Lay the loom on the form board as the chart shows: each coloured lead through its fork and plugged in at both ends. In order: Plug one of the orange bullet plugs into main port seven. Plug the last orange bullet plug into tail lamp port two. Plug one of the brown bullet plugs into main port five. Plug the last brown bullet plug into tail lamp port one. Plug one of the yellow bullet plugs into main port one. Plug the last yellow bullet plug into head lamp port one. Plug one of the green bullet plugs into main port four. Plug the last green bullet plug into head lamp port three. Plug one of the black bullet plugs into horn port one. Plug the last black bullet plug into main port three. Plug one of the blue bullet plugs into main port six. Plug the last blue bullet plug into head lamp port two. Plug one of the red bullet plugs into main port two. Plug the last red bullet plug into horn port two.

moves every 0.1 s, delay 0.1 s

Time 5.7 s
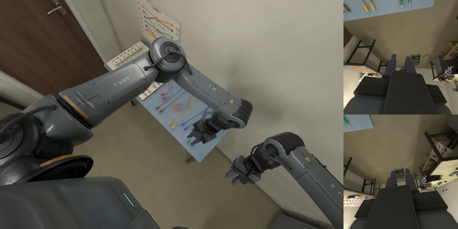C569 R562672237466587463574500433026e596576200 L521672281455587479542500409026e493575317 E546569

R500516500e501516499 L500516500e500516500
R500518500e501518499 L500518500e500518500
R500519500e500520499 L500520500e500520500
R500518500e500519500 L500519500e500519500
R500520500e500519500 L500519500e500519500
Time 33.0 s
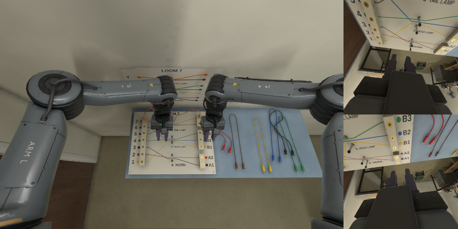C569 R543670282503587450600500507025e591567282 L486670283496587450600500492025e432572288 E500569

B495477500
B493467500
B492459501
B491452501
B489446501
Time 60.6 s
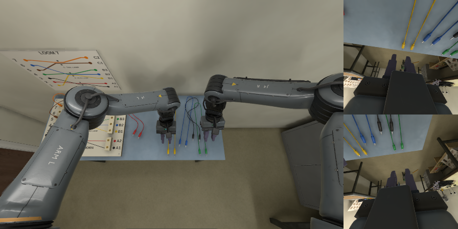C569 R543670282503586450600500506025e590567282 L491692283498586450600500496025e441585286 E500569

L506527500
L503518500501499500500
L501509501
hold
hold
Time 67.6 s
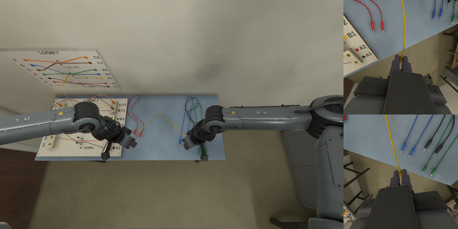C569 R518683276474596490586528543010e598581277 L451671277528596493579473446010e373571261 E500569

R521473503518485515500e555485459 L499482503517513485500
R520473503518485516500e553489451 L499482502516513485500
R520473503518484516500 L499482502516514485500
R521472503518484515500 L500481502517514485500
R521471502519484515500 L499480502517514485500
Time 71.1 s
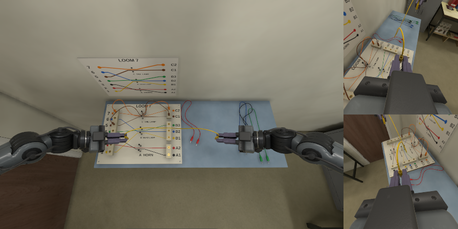C569 R545646279415551515518500598010e643569215 L450646279585550514516500401010e352569217 E500569

B507559500
B507554500
B506549500
B505544500
B504538500
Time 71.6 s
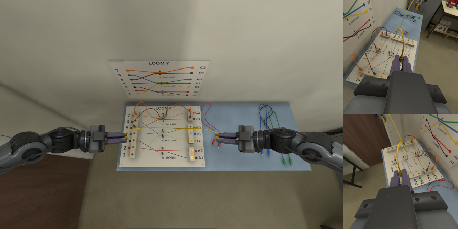C569 R545646279415550515518500598010e643569215 L450646279585550514516500401010e352569217 E500569

B503531500
B503523500
B502515500
B501507500
hold
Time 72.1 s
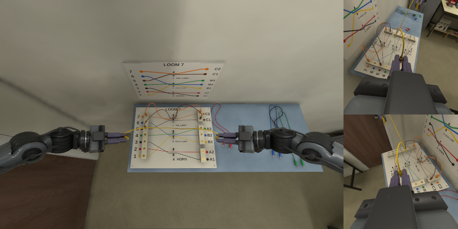C569 R545646279415550515518500598010e643569215 L450646279585550514516500401010e352569216 E500569

hold
hold
hold
hold
hold
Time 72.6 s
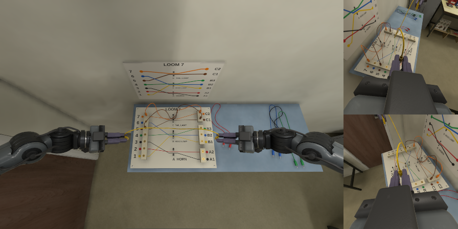C569 R545646279415550515518500598010e643569215 L450646279585550514516500401010e352569217 E500569

R500503500 L500503500
R501506500 L501506500
R502511500 L502511500
R502516500 L502517500
R502523500 L502523499
R503528500 L503528500
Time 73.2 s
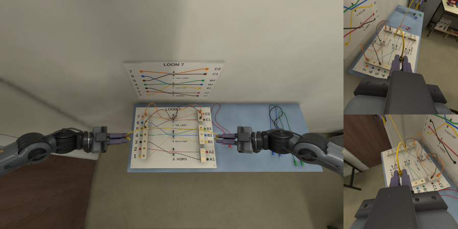C569 R546651279415550515518500598010e642570217 L450651279585550514516500401010e352571220 E500569

R503533500 L503533500
R502536500 L502536500
R501537500 L500537500
R501537500 L500537499
R500537502 L500536496e510516518
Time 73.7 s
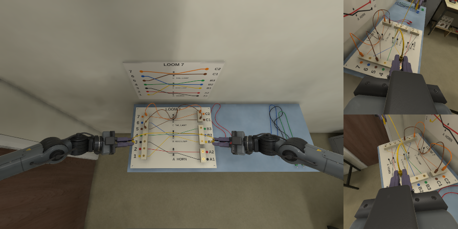C569 R547667279415550515518500598010e639577227 L452668279586550514516500401010e356578230 E500569

R500535505 L501534492
R500525510 L502525481
R499514513 L505517470e499511490
R493512513 L510513473e500512491
R487513511 L514511482e503511500
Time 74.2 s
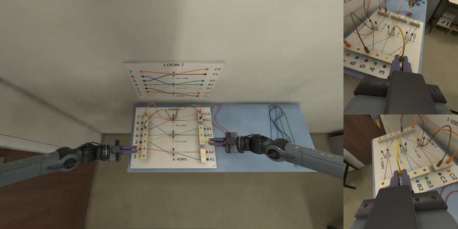C569 R547685283415550515518500598010e634586237 L453686271585550514516500401010e359586234 E500569

R487509508 L513507493
R491505503 L509505498
L505503500
hold
hold
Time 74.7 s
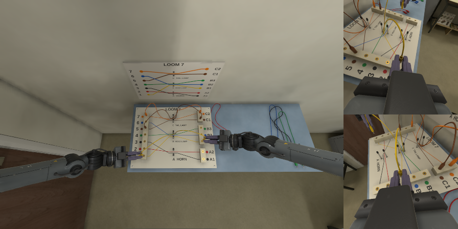C569 R541689286415551515518500598010e630590241 L458689266585550514516500401010e361590235 E500569

hold
R500507500 L500506500
R500514501500500501500 L500513500500499500500
R499515500 L500514499
R500512500 L500511500
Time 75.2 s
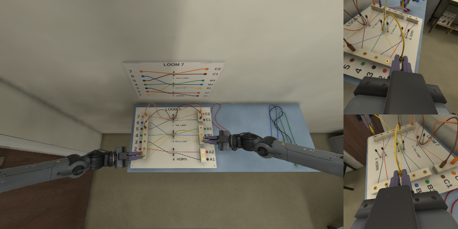C569 R542692286415550515518500598010e629592242 L458692266585550514517500401010e362592235 E500569

R500509501 L500509500
R500506500 L500506500
R500503500 L500504500
hold
hold
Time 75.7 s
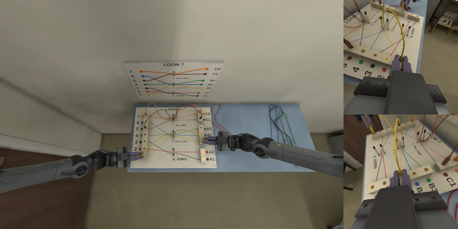C569 R542697286415550515518500598010e627595243 L459696266586550515517500402010e364595236 E500569

hold
R500505500 L499505499
R501508500 L499508499
R501510500500500499500 L499510499
R501510500 L498511499
R502510500
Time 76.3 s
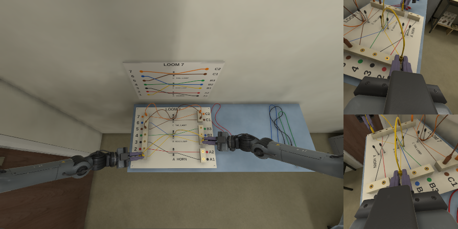C569 R542698286414549515517500599010e626597243 L459698266586549515517500401010e364597237 E500569

hold
hold
R501502500 L499502499
R500499500 L500499499
hold
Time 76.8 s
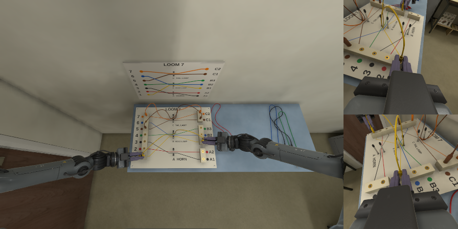C569 R542699286414549515517500599010e626597243 L459699266586549515517500401010e365597237 E500569

R500500500 L500500500
hold
hold
R500501500500500500512 L500500499500500500512
hold
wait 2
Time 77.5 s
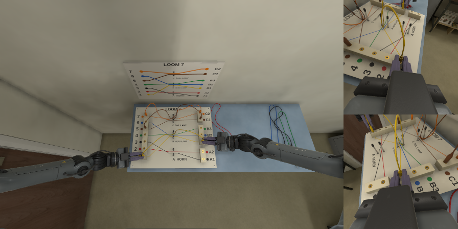C569 R542699286415550515518500598010e626597243 L459699266585550515517500402010e364597237 E500569

hold
hold
R501499500 L499500501
R505496500 L495497501
R510492500 L489492500
R516484500499501499500 L484483500499499501500
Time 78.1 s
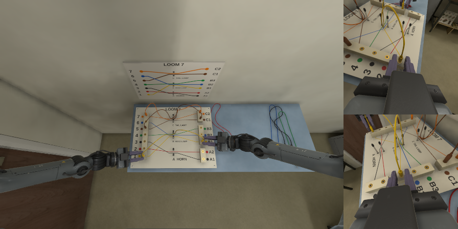C569 R542698286415550515518500598022e626596243 L458698266585550515517500402022e364596236 E500569

R519475500496503497500 L481475502496497503500
R513463501491507492500 L488464505491493508500
R505455501486511487500 L497455507486489513500
R500457500483514484500e514466486 L505457508482486515500e491471491
R499466499481515483500e506474497 L511467508481485517500
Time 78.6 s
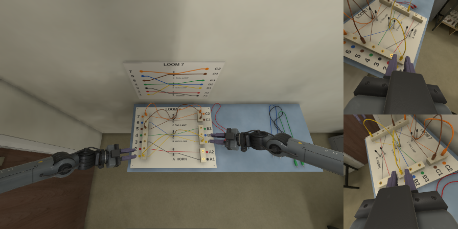C569 R549682286423562517529510595022e636582235 L451682268577562516528490405022e356582227 E500569

R500479500480516483500 L517479510481485518500
R499489500480516482500 L521489511480484518500
R498496499480516482500 L525496511480484518500
R498499499480516482503 L526499512480484518503
R498501499480516482500 L527501511481484518500
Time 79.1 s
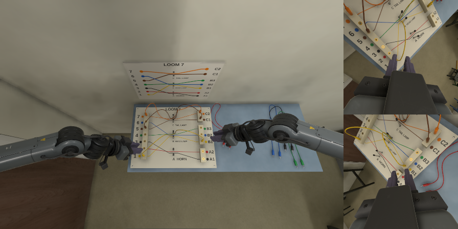C569 R549672285452587508562527574022e634573241 L460671273548587507561473425022e363578246 E500569

R498501499480516482500e467493548 L528501510481484518500
R498500498480516482500 L528501509480484518500
R498499497480516482500 L528500509480484518500
R497499496480516482500 L528499508480484518500e569499537
R497498496481516482500 L528498507480484518500e570494530
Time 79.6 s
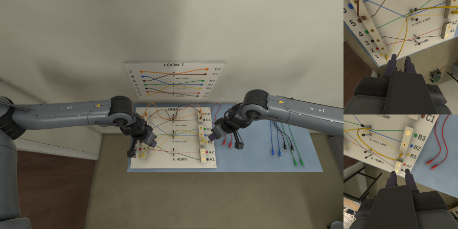C569 R548672284479597486587525544025e618571264 L473672278520597486586475455025e396578277 E500569

R496498497481515483500e455494532 L527497507481484518500e569490522
R496498497482514484500e454489529 L526497507483486516500e566487514
R497497498487510488500e464490520 L519498505487489512500e552489508
R499498498492506492500 L512498503492493507500e532495503
R499500498496503496500 L506499501496497503500e516498501
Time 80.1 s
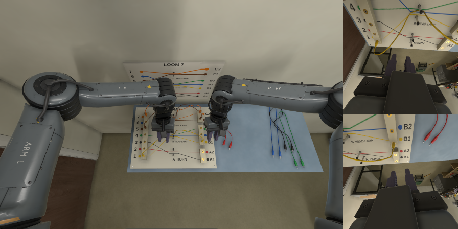C569 R547670283502588453599503510025e595567280 L489670282497588453599498490025e431573288 E500569

R499501499
hold
hold
hold
hold
B500496500
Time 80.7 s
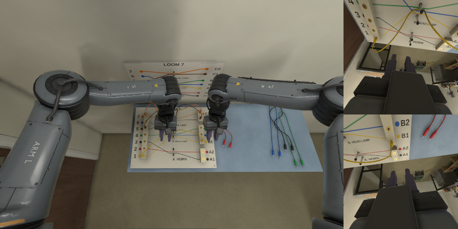C569 R546670282503587450600500507025e593568281 L490670282496586450600500493025e435572288 E500569

B499491500
B498485500
B498478500
B498472500
B497466500
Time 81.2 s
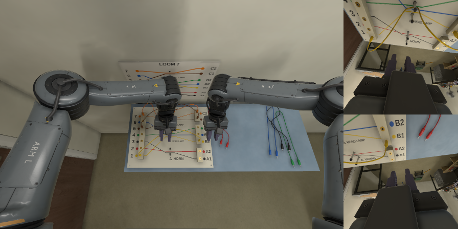C569 R546670282503587450600500507025e593568281 L490670282496586450600500492025e435572288 E500569

B497461499
B496456499
B496451500
B495446500
B495442500
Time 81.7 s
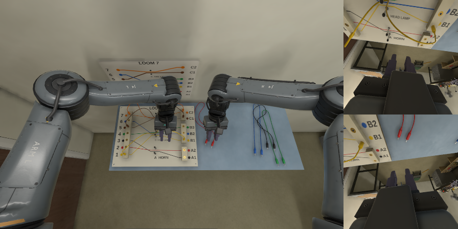C569 R546670282503587450600500507025e596568281 L490670282496586450600500492025e438572288 E500569

B495439499
B494436499
B494434500
B494432500
B494430499
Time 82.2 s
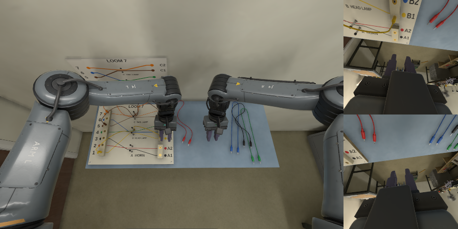C569 R546670282504587450600500507025e593567281 L490670282496586450600500492025e435572288 E500569

B494429499
B494428500
B494429500
B494430500
B494431499
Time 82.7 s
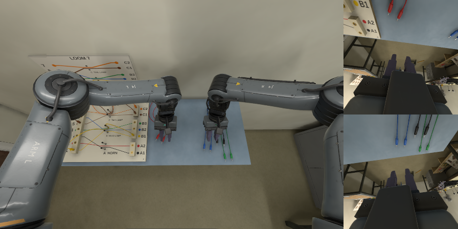C569 R546670282504587450600500507025e593568281 L490670282496586450600500492025e435572288 E500569

B494433499
B494436500
B495439500
B495443499
B495446499
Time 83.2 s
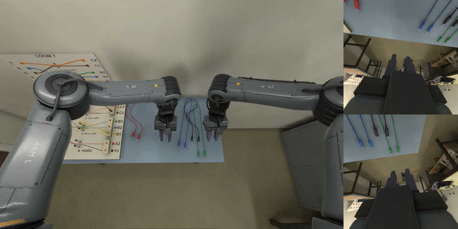C569 R546670282504587450600500507025e596568281 L490670282496586450600500492025e438572288 E500569

B496450500
B496456500
B497461500
B497466500
B498472500
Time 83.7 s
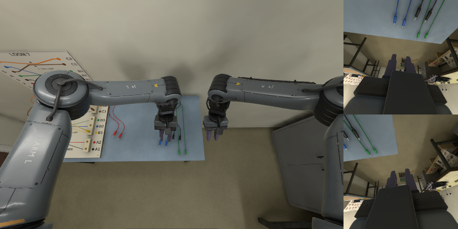C569 R546670282503587450600500507025e593568281 L490670282496586450600500492025e435572288 E500569

B498479500
B498485500
B499490500
hold
hold
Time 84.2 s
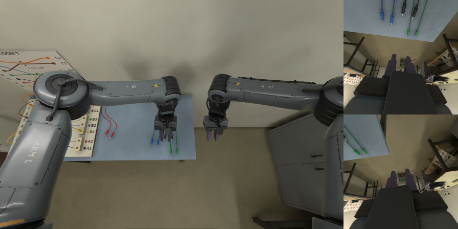C569 R546670282503587450600500507025e593568281 L490670282496586450600500492025e435572289 E500569

hold
hold
hold
hold
hold
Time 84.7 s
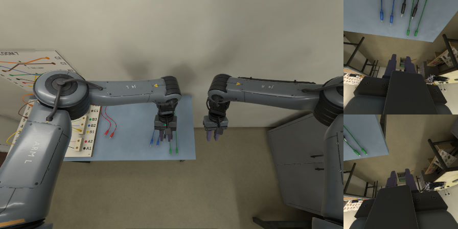C569 R546670282503587450600500507025e593568281 L490670282496586450600500492025e435572288 E500569

L501508500500499500500
L503517501500498500500
L505527501500497500500
L506534501500497500500
L506537501500496500500
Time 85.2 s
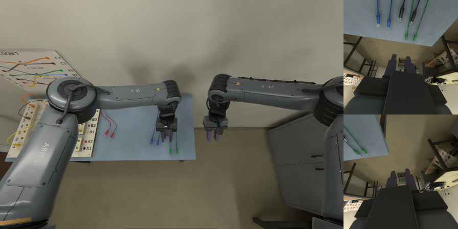C569 R546670282503587450600500507025e593568281 L491677282498586450600500495025e437577288 E500569

L506537501501496500500
L506537501501496500500
L507535502500496500500
L505527501500497500500
L503518501
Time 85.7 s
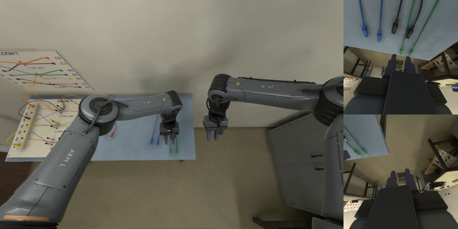C569 R546670282504587450600500507025e593568281 L495699283501586449600500503025e446591284 E500569

L500509501501499500500
hold
hold
hold
L501506491
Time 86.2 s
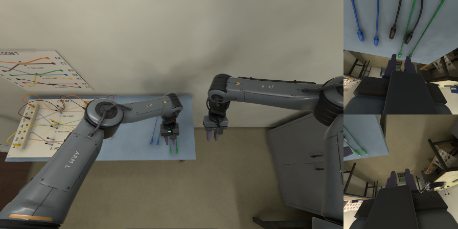C569 R546670282503587450600500507025e593568281 L495702283502586450600500504025e448595282 E500569

L501512482500499500500
L500516477
L500516479500499500500e489517492
L500514486e494517492
L500511494e498510493
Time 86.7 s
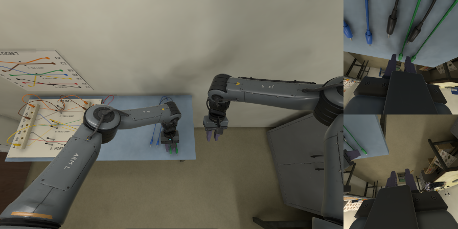C569 R546670282503587450600500507025e593568281 L496708274503586450600500506025e445601280 E500569

Le500505496
hold
L500501500
L500501500500500500474
hold
hold
